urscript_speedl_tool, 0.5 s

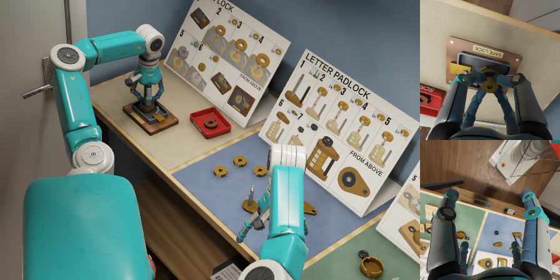R 217 1125 1023, 0 100 0, -21 0 98, 126, tips 0 -73 123, 72 0 123, 0 72 123, -72 0 123. L -99 1304 1720, -1 100 0, -99 -1 -16, 20, tips 0 17 122, 17 0 122, 0 -17 121, -16 0 122. Base. Camera 2215, 5 65 76, 100 -7 0

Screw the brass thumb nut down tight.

speedl(in_tool([0.000, 0.000, 0.000, 0.00, 0.00, 0.00]), a=5) # right
rq_move(0) # right
set_thumb([0.000, 0.000, 0.000]) # right
set_index([0.000, 0.000, 0.000]) # right
set_middle([0.000, 0.000, 0.000]) # right
set_ring([0.000, 0.000, 0.000]) # right
speedl(in_tool([0.000, -0.001, 0.000, 0.00, -0.01, 2.16]), a=5) # left
rq_move(244) # left
set_thumb([0.000, -0.002, -0.002]) # left
set_index([-0.002, 0.000, -0.002]) # left
set_middle([0.000, 0.002, -0.002]) # left
set_ring([0.000, 0.000, -0.002]) # left
set_base([0.000, 0.000, 0.000])
